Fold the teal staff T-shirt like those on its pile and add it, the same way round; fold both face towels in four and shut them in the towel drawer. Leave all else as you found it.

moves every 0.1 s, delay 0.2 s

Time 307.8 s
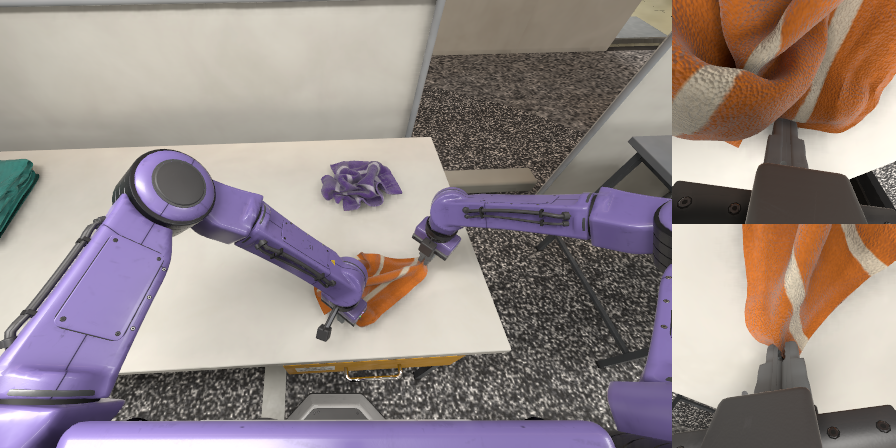C554 R561673344500600500430500571005e608569295 L505685310500600500577500437000e449567310 E500554

R516502483499521500500
R514504483499520500500
R513506482500520500500
R513508481500520500500
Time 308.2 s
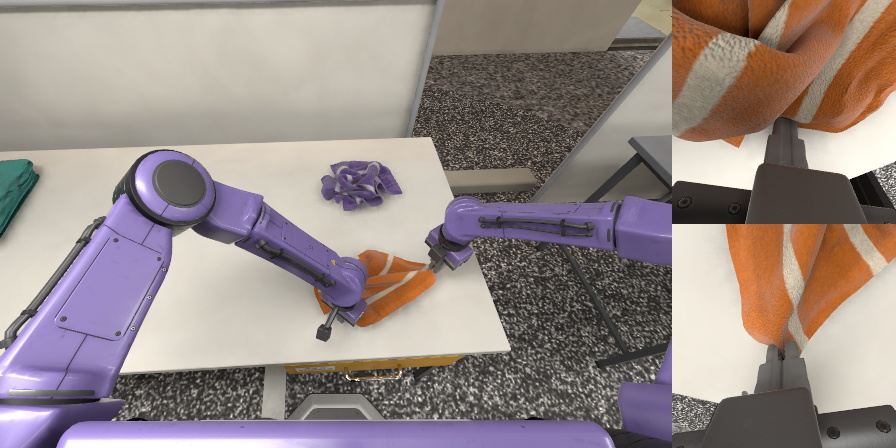C554 R567673339500600500448500585005e613567290 L505685310500600500577500437000e449567310 E500554

R512509480500520500500
R511511479500520500500e511503488
R510512478500520500500e511505487
R509513478500520500500
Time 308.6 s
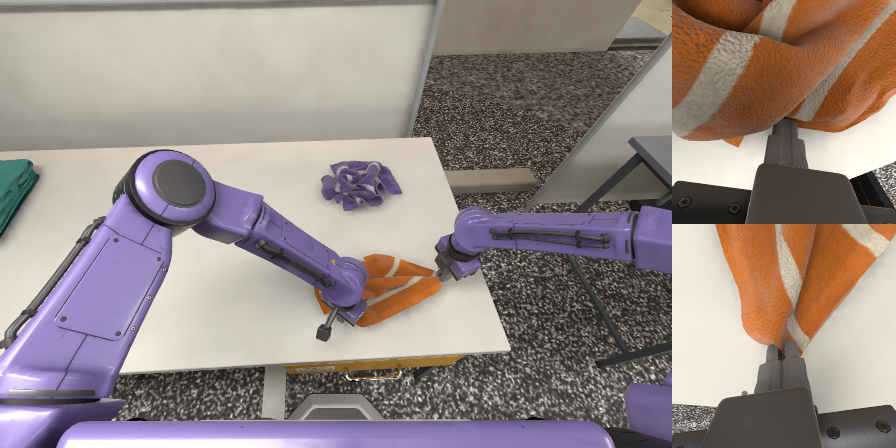C554 R571675333500600500468500595005e616567287 L505685310500600500577500437000e449567310 E500554

R507513478500519500500
R505510484
R503506491499508500500
hold
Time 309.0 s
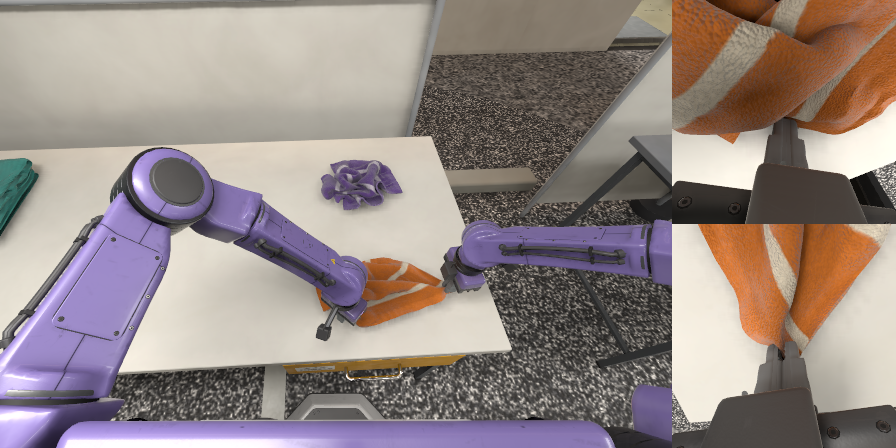C554 R574678326500600500488500599005e619567283 L505684310500600500577500437000e449566310 E500554

hold
hold
hold
R501500502500499500500
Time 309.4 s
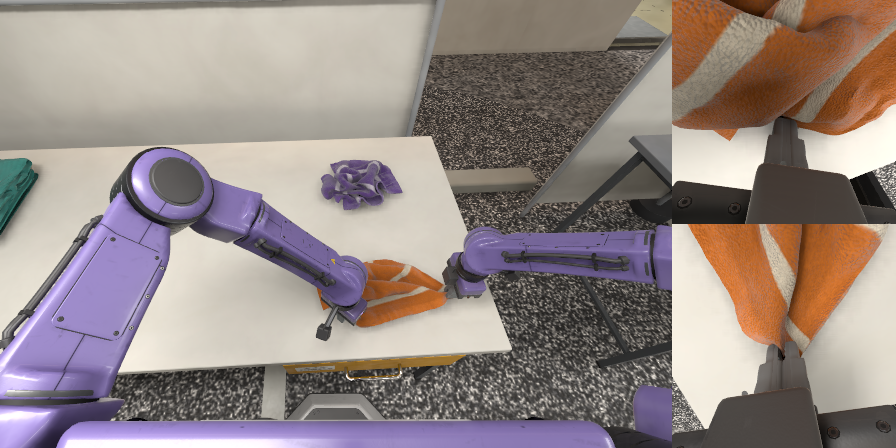C554 R574679324500600500495500600005e620567282 L505684310500600500577500437000e449566310 E500554

R503500505500497500500
R506500508500496500500
R507500510500495500500
R509500511500494500500
R509500512501493500500
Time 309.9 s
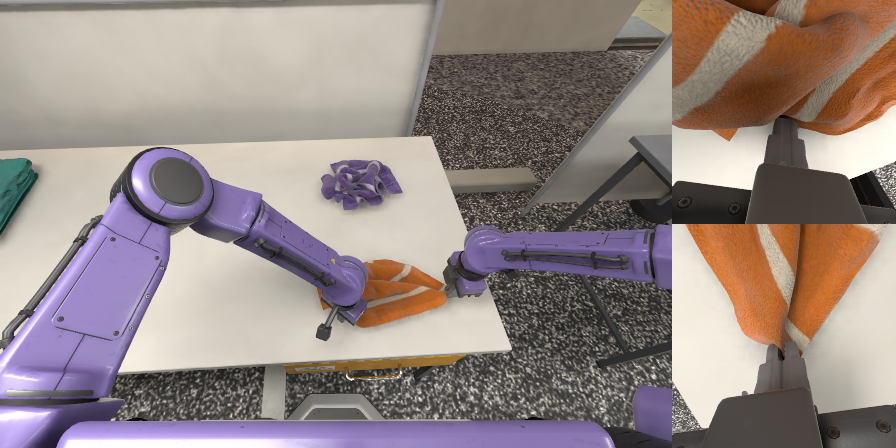C554 R575679325500600500493500600005e620567282 L505684310500600500577500437000e449566310 E500554

R509500512500493500500
R509500512500494500500
R508500511500494500500
R507500509500495500500
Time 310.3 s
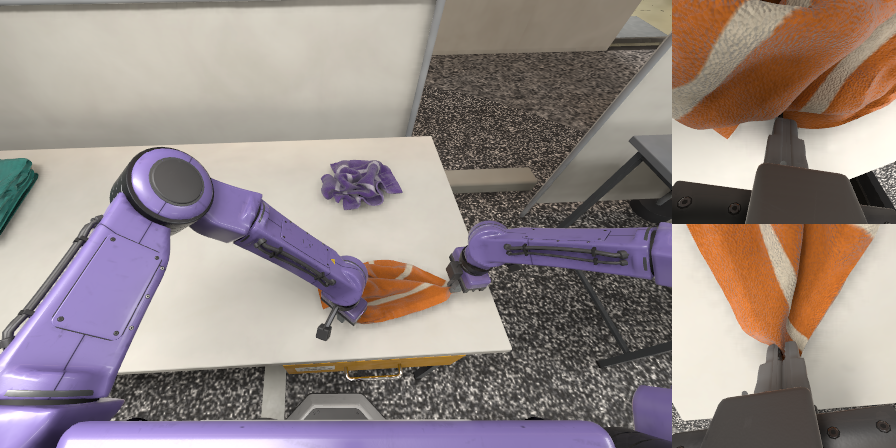C554 R578679328500600500486500599005e620568283 L505684310500600500577500437000e449566310 E500554

R504501506
hold
hold
R501500501
